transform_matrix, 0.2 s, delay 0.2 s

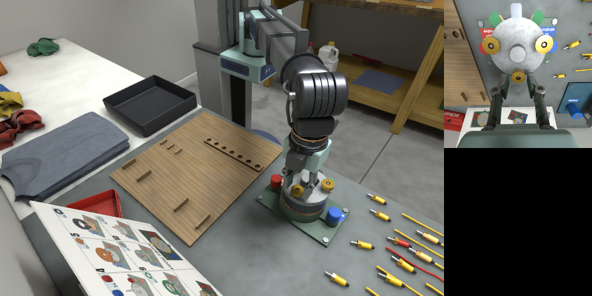R 619 -621 129, 0 0 -100, 100 2 0, 35. Camera 762 -977 581, -53 51 -68, 73 68 -6
matrix: -0.016 1.000 -0.003 0.619 1.000 0.016 0.000 -0.621 0.000 -0.003 -1.000 0.129; gripper: 0.035

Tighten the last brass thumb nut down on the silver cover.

matrix: -0.868 0.497 -0.002 0.619 0.497 0.868 -0.002 -0.621 0.000 -0.003 -1.000 0.132
